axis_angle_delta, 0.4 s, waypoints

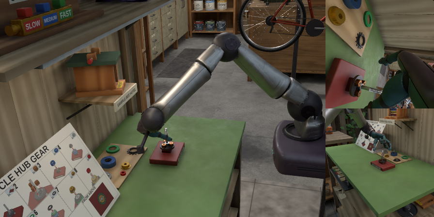R 586 100 114, -27 -68 -68, 93 -37 0, 96, tips 15 -12 123, 23 102 126, 6 107 125, -10 40 66, -21 39 59. Base. Camera 157 1264 770, 30 -87 -40, -95 -29 -7

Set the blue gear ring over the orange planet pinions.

position: 0.0 0.0 1.9; rotation: 0.76 -0.42 -0.50 6.4; gripper: 8.0; thumb: 0.0 1.1 0.2; index: 0.1 -0.9 0.0; middle: 0.0 -1.4 0.0; ring: 0.0 0.0 0.0; little: 0.0 0.0 0.0
base: 0.0 0.0 0.0
